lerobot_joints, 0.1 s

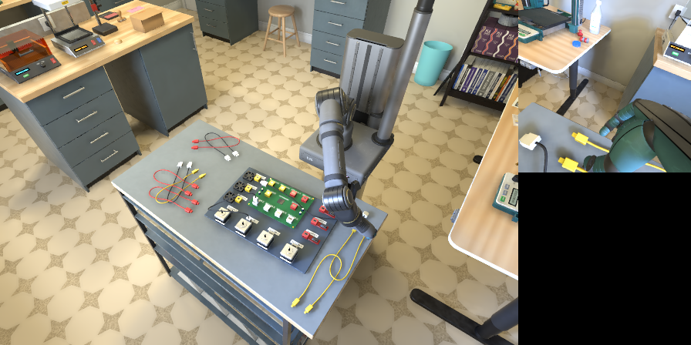R joints -11 45 25 70 14 71 -49, 424 293 920, -43 -20 -88, 8 96 -26, 19, tips 12 17 105, 13 61 105, 6 36 62. Torso joints 510. Base. Camera 1006 405 1758, -51 -45 -73, -62 78 -5
{"j1.pos": -11.2, "j2.pos": 45.3, "j3.pos": 25.4, "j4.pos": 70.3, "j5.pos": 13.6, "j6.pos": 70.8, "j7.pos": -49.3, "grip.pos": 24, "thumb_x.pos": 12.5, "thumb_y.pos": 16.8, "thumb_z.pos": 104.5, "index_x.pos": 12.8, "index_y.pos": 61.4, "index_z.pos": 105.3, "middle_x.pos": 5.6, "middle_y.pos": 36.2, "middle_z.pos": 61.9, "t1.pos": 509.9, "forward.pos": 0.0, "left.pos": 0.0, "turn_left.pos": 0.0}

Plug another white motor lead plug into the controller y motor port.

{"j1.pos": -4.1, "j2.pos": 40.5, "j3.pos": 29.6, "j4.pos": 79.6, "j5.pos": 19.9, "j6.pos": 69.2, "j7.pos": -55.9, "grip.pos": 24, "thumb_x.pos": 12.6, "thumb_y.pos": 16.6, "thumb_z.pos": 104.5, "index_x.pos": 12.8, "index_y.pos": 61.4, "index_z.pos": 105.3, "middle_x.pos": 5.6, "middle_y.pos": 36.2, "middle_z.pos": 62.0, "t1.pos": 509.9, "forward.pos": 0.0, "left.pos": 0.0, "turn_left.pos": 0.0}
